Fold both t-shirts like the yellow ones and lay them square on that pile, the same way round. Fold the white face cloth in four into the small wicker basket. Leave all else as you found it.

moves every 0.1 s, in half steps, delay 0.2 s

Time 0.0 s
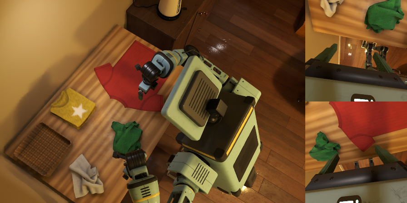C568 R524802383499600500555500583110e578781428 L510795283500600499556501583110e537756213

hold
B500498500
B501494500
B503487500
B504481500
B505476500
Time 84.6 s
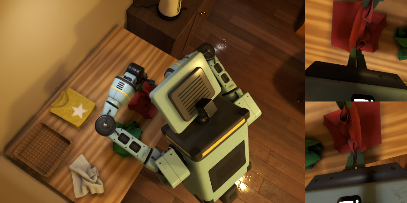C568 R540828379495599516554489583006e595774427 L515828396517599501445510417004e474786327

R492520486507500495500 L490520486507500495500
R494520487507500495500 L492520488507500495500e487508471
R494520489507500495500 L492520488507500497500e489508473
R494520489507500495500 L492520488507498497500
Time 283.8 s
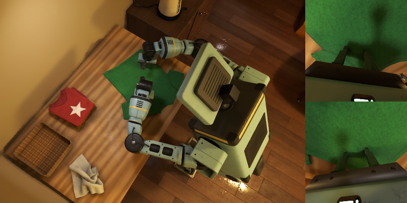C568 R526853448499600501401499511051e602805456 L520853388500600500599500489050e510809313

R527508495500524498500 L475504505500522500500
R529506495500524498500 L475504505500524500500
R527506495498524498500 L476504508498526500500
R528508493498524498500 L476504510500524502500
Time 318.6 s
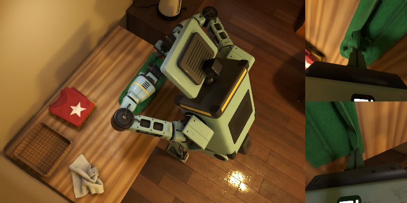C568 R542845467469593519421463549003e616794508 L515834402465594507591535479003e494778335

R507512497510500514500 L516526491505486515500
R505512497508500514500 L516526491504486513500e504502533
R505510497506500511500 L514522492504488511500e510492534
R505510497506500509500 L511520496504490511500e507492530
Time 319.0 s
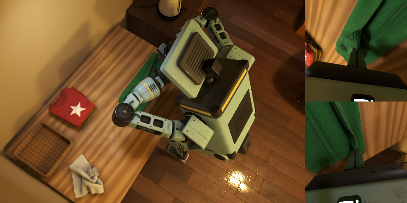C568 R543847466459587526426451546003e618796509 L520840400454588506588547490003e494779341

R502508498506500509500 L507518497504492509500e509496528
R502506498504500509500 L505516497503492507500e511490527
R502504498 L502510498501496504500
hold
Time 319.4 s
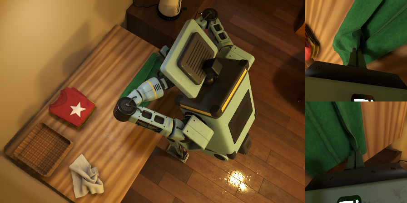C568 R544849465452582530430443543003e619798509 L522844399446584505584554499003e496778348

L500498500
hold
hold
hold
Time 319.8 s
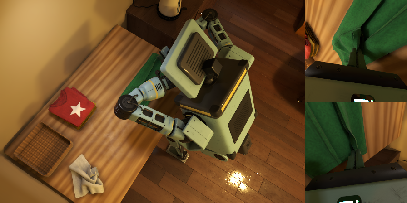C568 R545850465450581531431441543003e619799509 L522846398445583504583555501003e497777350

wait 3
L502504498
L504508499500498500500
L504508499
R502500500502500500506 L502506500500500500514
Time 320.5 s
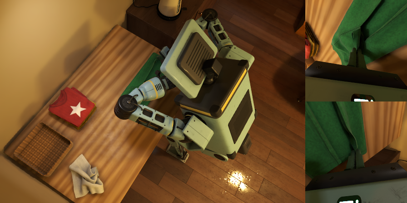C568 R545850465450581531431441543003e619799509 L523846398445583504583555501003e497777350

L502502500500500500507
R500498500500500500500
L500500500
R500500500500500500510 L500500500500500500512
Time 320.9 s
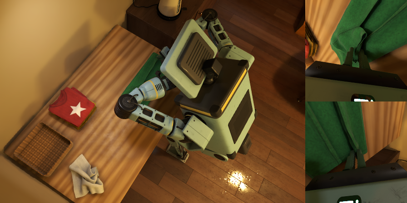C568 R545850465450581531431441543008e619799509 L523847398445583504583555501011e497778351

hold
hold
hold
hold
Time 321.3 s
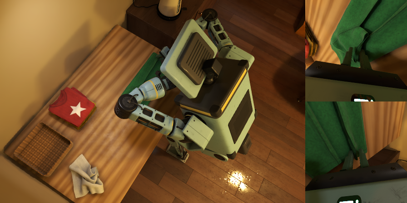C568 R545850465450581531431441543018e619799509 L523847398445583504583555501022e497778351

hold
R500500500498500498500
R502500498494500489500 L504500499500500490500
R507502495488500479500 L508502500498500479500
R512504492484500475500 L513506498499500475500
R512504492484500475500 L518506499499500473500
R514504492484500475500 L522506500499500473500
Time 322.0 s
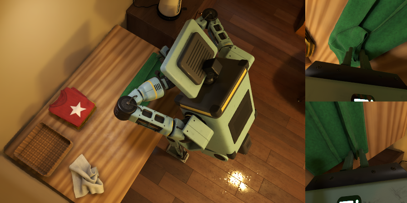C568 R546850465457586527427449545018e618798509 L524847398451587503587549501022e496779348

R514502490484500475500e493488497 L522506500499500473500
R516502491484500475500 L520506500499500473500
R514502490484500475500 L518504499499500475500
R514504492484500475500 L516506499499500475500
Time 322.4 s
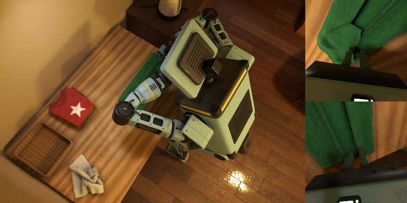C568 R548851463474595516419469550018e617796509 L529848398469595502595531501022e494782343

R509500494486502477504 L512502500499502475503
R507494497491508484500 L508496500497510481500
R504486499496516491505 L504486499498518489503
R502472500497520495500 L504472499499522494500
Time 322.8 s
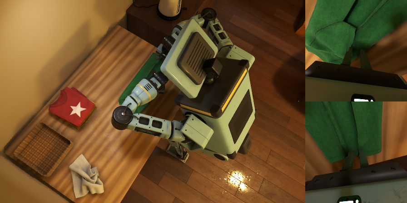C568 R551851461492600505416490553022e615796508 L532849398487599501599513500025e493785338

R500462498496520497505 L502460500499522494504
R500452498496520497500 L500452500497522493500
R500444500496520497504e496468497 L500446500497522493503e503470493
R500438500499520496500e496464497 L502438500497522493500
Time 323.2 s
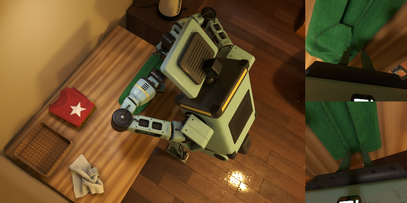C568 R552846461497600502423496564032e614794508 L533844398494600501599506485032e492784335

R502438498499518496500e495466495 L502438498499520494500
R502460498498510498500 L500462498499512496500
L500488500
R500502502
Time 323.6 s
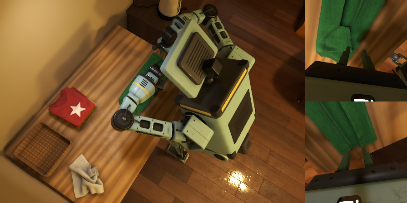C568 R552833461500600501433499574036e613787507 L534831398499600501595501469035e493778333

hold
B500500499
B500502490
B499505474
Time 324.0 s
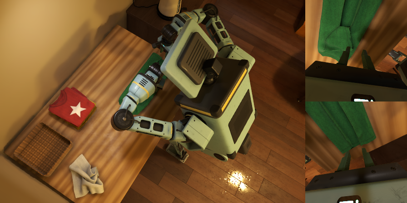C568 R552831461500600500434500575036e613786507 L534829398500600500594500467035e494777333

B499509456
B498512444
B498513439
B499512440
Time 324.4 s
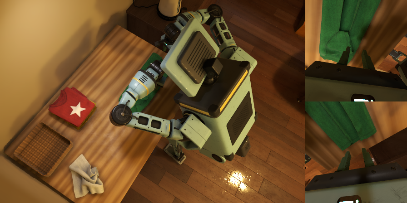C568 R558831464500600500440500580036e623786506 L535829403500600500592500461035e491777341

B499510448
B499507463
B499504482
L500500500
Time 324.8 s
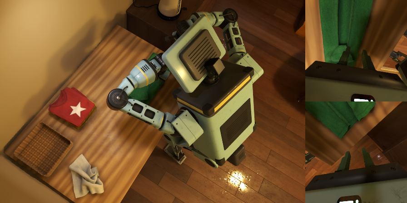C568 R574831470500600500454500589036e645786500 L540829413500600500584500445035e486777361

hold
hold
R500500500
hold
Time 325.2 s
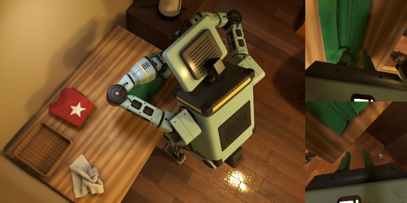C568 R577831471500600500457500590036e648786498 L541829415500600500582500442035e485777364

hold
R495508485500512502500 L483500515500514500500
R489516471500524502500 L468502530498528498500
R486518467498530502500 L463502536499532496500
R484516468497530504504 L465502536498534498500
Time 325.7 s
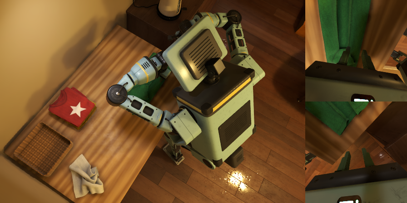C568 R576832469499600500461500592036e648787498 L540829417500600500579500439035e485777364

R486516469499530504500 L468504539498534498500
R487516471499528504497 L472504539500534498500
R487516473497528504500 L476506538500532498500
R489514473497530504500 L478506539498532498500
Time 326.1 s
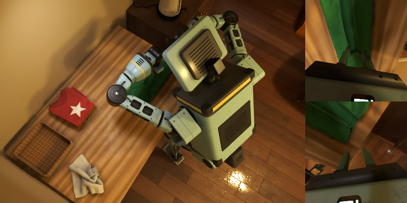C568 R573835462497600499482500598040e643788498 L533830425503600498562497421035e485781366

R488512475497530504500 L483506537498534498500e510504524
R490512480499530504500e488498498 L487506534500534498500e512502523
R489512482499530504500 L492506533500534498500
R489510482497528504504 L496506532500532498500
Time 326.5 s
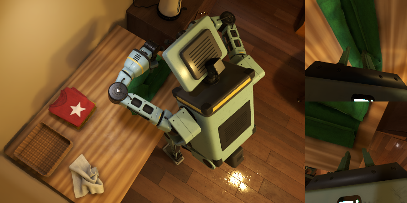C568 R570839457494600498504502600037e640790497 L528831433504600496540495409035e487783370

R493512484497528504500 L500508531500530498500
R492510486499528504497 L502508531498530498500
R494508489499530504500 L506510534498528498500
R495508493497530504500 L508512534500528498504
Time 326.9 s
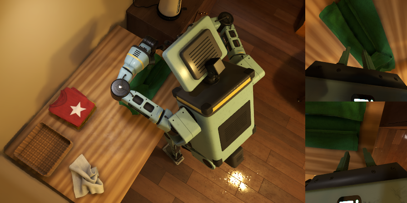C568 R568841453492600498526504597041e637790497 L527832440505600495517494402035e489785376

R497508495497530504500 L511514537500528498500
R496506497497526504500 L513514539500528498500
R498504498500516502500 L514516541498528498497
R500504500 L516518542498528498500
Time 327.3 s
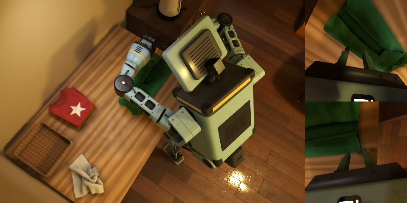C568 R567843451489599499547506588038e636791496 L529835448506600493495493400039e494787383

R498504502 L518518542500528498500e533504541
R498506502 L520518545500528498500e535504539
R498504502e500496500 L522520545500528498500e540508544
R497504504 L526524546500528498500e542512538
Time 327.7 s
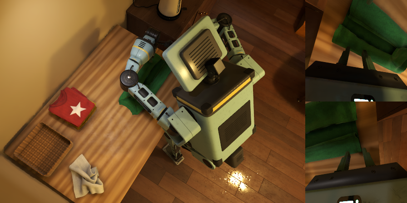C568 R567844451488599500553507584038e636792496 L532839457506599491474493404036e500789392

R495502503 L528522546500528498500
R496502501 L526522544498526498504
R498500502 L517514528500518498500
hold
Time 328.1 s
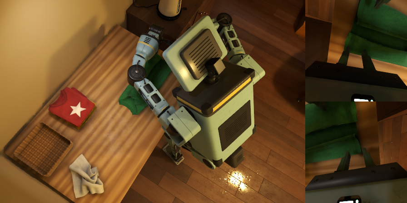C568 R566845452488599500553507585038e636792496 L538843467505599489454493412036e510792401

L500500500502500500497
hold
L500500500
hold
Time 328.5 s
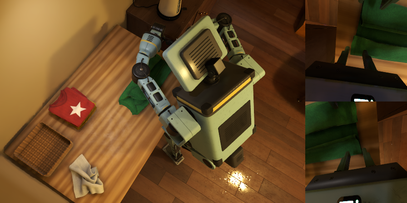C568 R565845452488599500553507585038e636792496 L540845470505599489447493416040e514793404

hold
R500506500495500503504 L500506502495500503500
R502514500491500506500 L501512504491500506500
R502520500491500504497 L503520505491500504504
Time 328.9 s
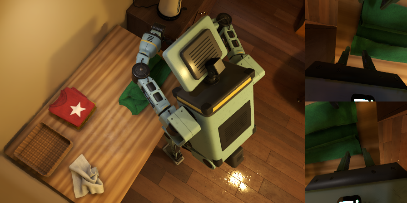C568 R565845452487599500553507585038e636792496 L540845470505599489447493416037e514793404

R502524500 L502524502
R500528498 L498526500
R500528498 L498526500502500500497
R500522500 L500522500
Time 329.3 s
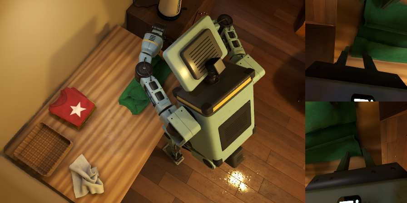C568 R566849452485599495553512584039e639795497 L540849471502599484447487416041e519795406

R500514500 L500516500
R500508500
R500508500500500500495 L500506500498500500495
R498508498 L498506498
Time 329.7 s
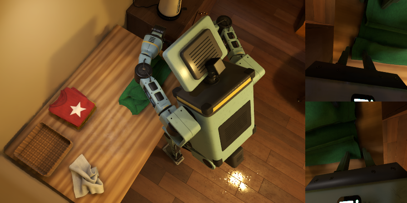C568 R566853452485599495553512584039e639798497 L540853471502599485447488416038e518797406

R499506496500500500489 L497506495500500500492
R496506491 L497506493
R496506491498500500490 L495506493498500500494
R496506491498500500490 L495506493
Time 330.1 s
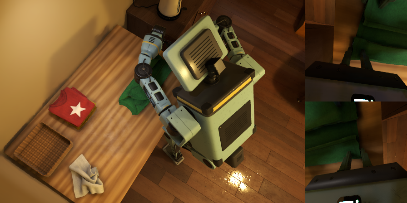C568 R566853452485599496553511584028e639798497 L540853471502599485447489416026e518797406

R499506496498500500497 L497504495498500500495
R497506495 L495504495
R497506495500500500491 L497506495500500500493
R497506495 L495506495
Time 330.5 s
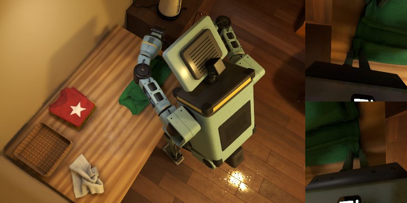C568 R565853450485599495553512584016e637798497 L540853470502599484447488416016e517797405

R498506498500500498497 L497506495500500500497
R498506498 L497506495
R498506498 L497506495
R499506496500500500500 L495506495
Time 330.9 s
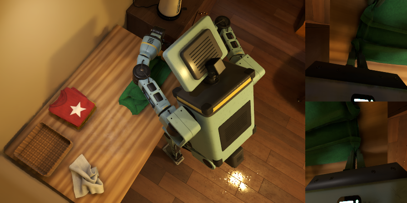C568 R564853450485599495553512584006e636798496 L539853469502599485447488416008e515797404

R497508495 L495506495
L497506495
hold
hold
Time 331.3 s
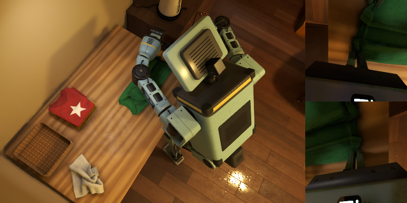C568 R564853449484599495553512584006e636798496 L538853468502599485447488416007e514797404

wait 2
R498498498 L498496498
R499488496 L497488495e494486497
R497480493 L495480495
R497476493e494480499 L495474493
R495472493 L497472493
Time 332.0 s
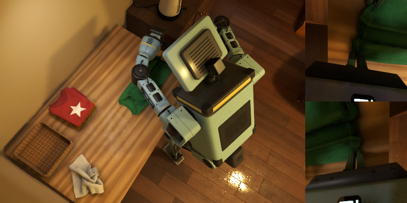C568 R564852448485599495553512584006e635798496 L538852467502599484447488416006e514796403

R493472493 L495472493
R493472493502500498500 L493472493502500498500
R494470491505500497500 L492470490
R492468486505500497500 L492468486505500497500
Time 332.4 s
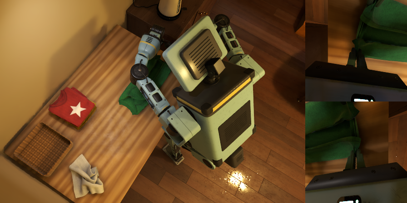C568 R563846447485599495553512584006e633794496 L537846466502599485447488416006e512793402

R491464484505500497500 L492466486505500497500
R491464484505500497500 L491466484505500497500
R489466484505500497500 L489466484505500497500
R489468484505500497500 L489466484505500497500
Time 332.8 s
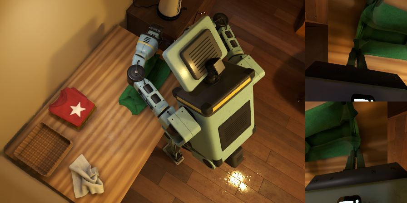C568 R561839444487599499553508584006e628789494 L536839463504599488447492416006e508790399

R489466482505500497500 L487468481505500497500e478480475
R488468479 L488470479
R486472477 L488470477
R486474475 L486472477
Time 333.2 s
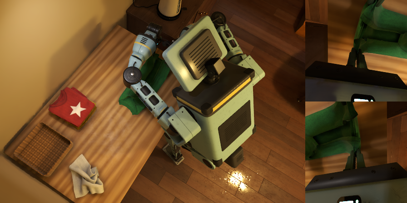C568 R559832441489599502553504585006e622784490 L533832460506599491447496416006e503786394

R484474475 L483474474
R483474472e476474479 L483474472
R483476472 L483476472
R489486482 L491486482
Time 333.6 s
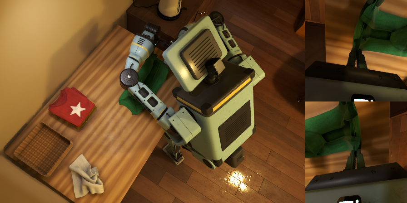C568 R556826435490599502553504585006e617780487 L530826454507599492446497416006e499784389

R497496495
L500500502
hold
hold
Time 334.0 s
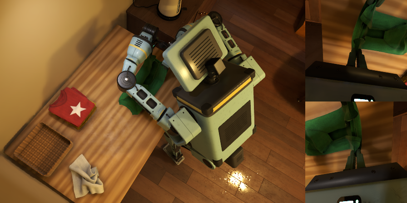C568 R553822432490599502553503585006e614777484 L528823450507599492447497416006e496782386

hold
B499503500
B497509500
B495515500
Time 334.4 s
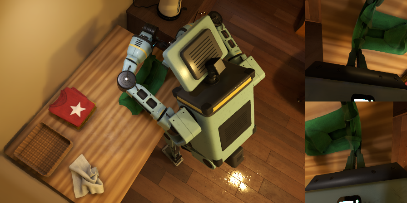C568 R553822432490599502553504585006e614777484 L528822451507599492447497416006e497782386

R499500496502500500500 B493521500
B492526500
B490530500
B489532500
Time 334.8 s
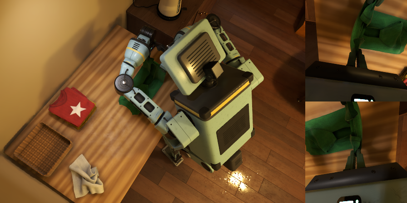C568 R549822425489599503553503585006e611777479 L524822444507599491447496416006e493782380

B489534500
B489535500
B489535500
B489534500
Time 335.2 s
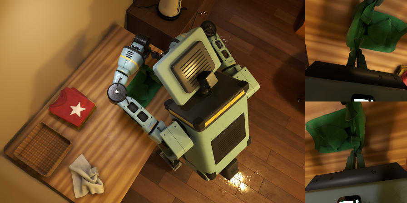C568 R541822412489599503553503585006e603777467 L516822431507599492447496416006e486782368

B489532500
B490529500
B492524500
B494519500
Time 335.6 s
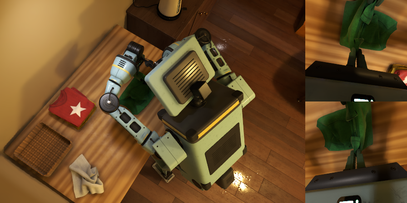C568 R533822399489599503553503585006e595777453 L508822418507599492447497416006e477782355

L502500502 B496514500
B497508500
hold
hold
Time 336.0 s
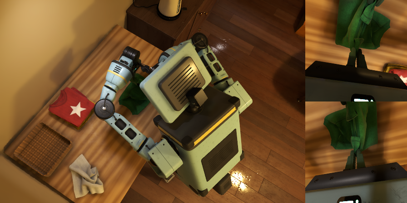C568 R529822392490599503553503585006e590777445 L503822411507599492446497416006e472782347

hold
hold
hold
hold
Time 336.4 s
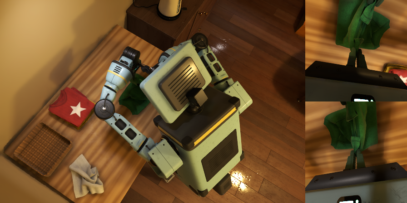C568 R529822393489599503553503585006e589777445 L503822411507599492446497416006e472782346

hold
hold
Re494520501
Re490536500
Re490536500
